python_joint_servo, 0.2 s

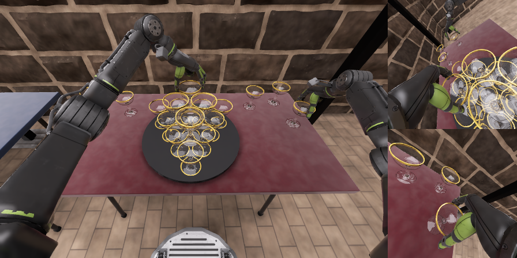R joints 68 48 -48 45 63 -60 -1, 643 -515 92, -1 1 -100, 99 -16 -1, 96, tips 16 -12 123, 24 105 124, 7 107 126, -10 40 66, -21 39 59. L joints 81 10 -47 55 79 -85 -37, 606 16 223, 2 -2 -100, -27 96 -2, 82, tips 15 0 125, 24 -97 126, 6 -97 125, -10 -42 56, -22 -42 51. Torso joints 297. Base. Head 0 48. Camera 103 -2 546, 67 0 -75, 0 -100 0
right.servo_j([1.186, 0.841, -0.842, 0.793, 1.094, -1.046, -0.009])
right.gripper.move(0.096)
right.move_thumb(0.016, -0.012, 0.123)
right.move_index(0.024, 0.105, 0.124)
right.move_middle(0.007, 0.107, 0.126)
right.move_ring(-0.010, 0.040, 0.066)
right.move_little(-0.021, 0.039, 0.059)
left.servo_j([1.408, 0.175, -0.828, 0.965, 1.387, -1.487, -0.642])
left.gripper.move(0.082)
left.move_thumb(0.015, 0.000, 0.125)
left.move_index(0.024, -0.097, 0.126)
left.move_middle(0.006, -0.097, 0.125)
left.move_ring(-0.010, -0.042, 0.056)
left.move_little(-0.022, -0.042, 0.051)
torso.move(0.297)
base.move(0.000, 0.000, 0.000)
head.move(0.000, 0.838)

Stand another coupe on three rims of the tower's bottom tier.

right.gripper.move(0.080)
right.move_thumb(0.015, 0.003, 0.125)
right.move_index(0.024, 0.091, 0.125)
right.move_middle(0.007, 0.095, 0.126)
right.move_ring(-0.010, 0.040, 0.065)
right.move_little(-0.021, 0.039, 0.058)
left.servo_j([1.408, 0.174, -0.828, 0.963, 1.387, -1.486, -0.643])
left.gripper.move(0.067)
left.move_thumb(0.015, -0.003, 0.125)
left.move_index(0.024, -0.095, 0.126)
left.move_middle(0.006, -0.095, 0.125)
left.move_little(-0.021, -0.042, 0.051)
head.move(-0.001, 0.841)
